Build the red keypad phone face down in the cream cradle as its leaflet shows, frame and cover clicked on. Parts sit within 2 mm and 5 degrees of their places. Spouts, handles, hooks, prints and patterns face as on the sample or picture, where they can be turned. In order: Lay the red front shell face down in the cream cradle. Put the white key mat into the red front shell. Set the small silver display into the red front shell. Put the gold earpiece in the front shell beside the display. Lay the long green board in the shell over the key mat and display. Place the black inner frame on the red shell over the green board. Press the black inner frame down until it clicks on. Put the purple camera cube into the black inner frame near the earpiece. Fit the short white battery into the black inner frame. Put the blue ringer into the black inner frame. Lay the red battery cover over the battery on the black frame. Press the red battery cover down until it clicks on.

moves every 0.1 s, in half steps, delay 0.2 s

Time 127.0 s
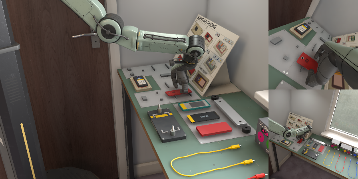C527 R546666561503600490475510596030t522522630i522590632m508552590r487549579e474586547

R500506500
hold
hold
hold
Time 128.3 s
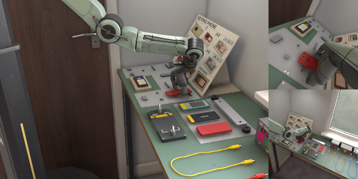C527 R546668561503599490475511596027t522524630i522588630m508552588r487549577e474587547

Rr500501497
Rm500501497r500501498
R500494500r500501498
R500484500
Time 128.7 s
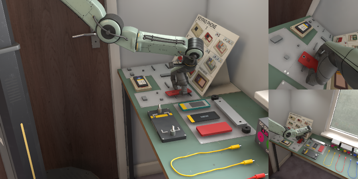C527 R546668561503599490475510596026t522525629i522588631m508552582r487549573e474587547

R498472501
R498462501500502500500
R494462506501508502500
R487470509501514502500
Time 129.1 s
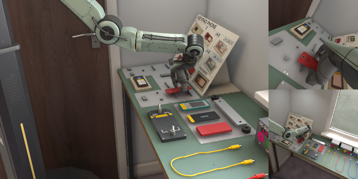C527 R546664561504599490475511596026t523525629i522588631m508553581r487550571e472588547

R478480514501524502500
R471490518503532501500
R466496521503536501500
R463500520503538501500
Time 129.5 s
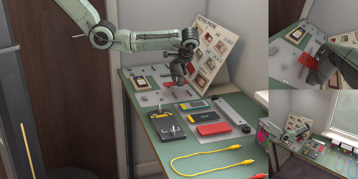C527 R543658563502600490486510599026t523525629i522588631m508553581r487550571e466593548

R464502522503538501500
R466502521502536499500
R466500521504536498500
R464500522504538498500
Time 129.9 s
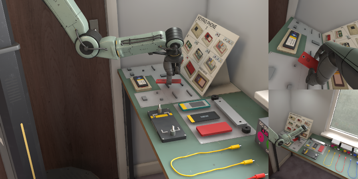C527 R535658567499600492515508599026t523525629i522588631m508553581r487550571e451602549

R464502522502538499500t499503500m500500499
R464502522502538499500
R466500521504536498500i501496498
R466500521504536498500
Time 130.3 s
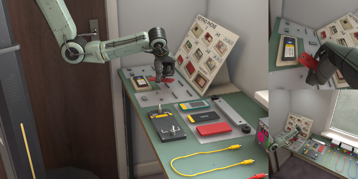C527 R526658573498600494546506589026t522525629i522588631m508553580r487550571e435609552

R464500522502538499500
R464500522502538499500
R464502522502536499500
R464502522501536497500
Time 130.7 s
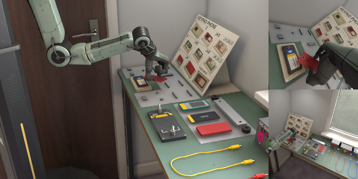C527 R520657577498600497567504574026t522525629i522588630m508553580r487550571e420612554

R464500522503538496500
R466502521503538496500
R466506521501536497500
R466510521502534499500
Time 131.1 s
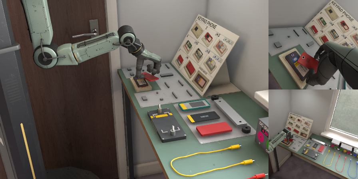C527 R512658582499600499585502552026t522525629i522588630m508553580r487550571e405614554

R471514518502530499500
R480516513501522497500
R486514508499514498500
R493510504500506500500
